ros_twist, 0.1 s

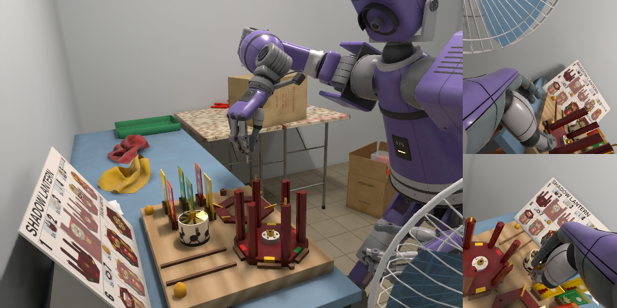R 468 -62 238, 5 2 -100, 94 34 5, 4, tips 16 37 124, 23 55 125, 7 56 125, -10 43 56. L 340 229 113, 57 -82 -7, -81 -57 11, 70, tips 15 -4 124, 21 -89 126, 4 -89 125, -12 -90 122. Base. Camera 776 644 486, -33 -89 -32, -93 37 -5

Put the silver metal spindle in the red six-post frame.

right_twist: {linear: {x: -0.009, y: 0.223, z: -0.041}, angular: {x: 0.00, y: 0.00, z: 0.00}}
right_gripper: {position: 0.000}
right_thumb: {thumb_x: 0.000, thumb_y: 0.000, thumb_z: 0.000}
right_index: {index_x: 0.000, index_y: 0.000, index_z: 0.000}
right_middle: {middle_x: 0.000, middle_y: 0.000, middle_z: 0.000}
right_ring: {ring_x: 0.000, ring_y: 0.000, ring_z: 0.000}
left_twist: {linear: {x: 0.000, y: 0.000, z: 0.000}, angular: {x: 0.00, y: 0.00, z: 0.00}}
left_gripper: {position: 0.070}
left_thumb: {thumb_x: 0.000, thumb_y: 0.000, thumb_z: 0.000}
left_index: {index_x: 0.000, index_y: 0.000, index_z: 0.000}
left_middle: {middle_x: 0.000, middle_y: 0.000, middle_z: 0.000}
left_ring: {ring_x: 0.000, ring_y: 0.000, ring_z: 0.000}
cmd_vel: {linear: {x: 0.000, y: 0.000}, angular: {z: 0.00}}
